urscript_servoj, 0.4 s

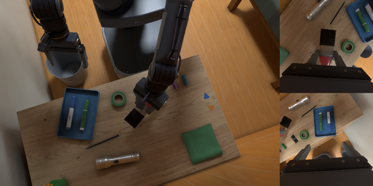R joints 9 -13 -16 128 -26 33 14, 337 -381 948, 40 -9 -91, -42 -91 -9, 110. L joints -46 65 -23 65 17 46 146, 555 -174 868, 19 -30 -93, -85 -53 0, 50. Torso joints 453. Camera 701 -241 1740, -22 8 -97, 32 95 0
servoj([0.1562, -0.2202, -0.2783, 2.2372, -0.4616, 0.5811, 0.2474]) # right
rq_move(1) # right
servoj([-0.8066, 1.1352, -0.3947, 1.1264, 0.2971, 0.7943, 2.5546]) # left
rq_move(139) # left
set_torso([0.453])

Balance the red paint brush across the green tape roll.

servoj([0.1563, -0.2201, -0.2766, 2.2376, -0.4628, 0.5809, 0.2497]) # right
rq_move(2) # right
servoj([-0.9145, 1.1686, -0.4490, 1.1336, 0.3153, 0.7630, 2.7363]) # left
rq_move(162) # left
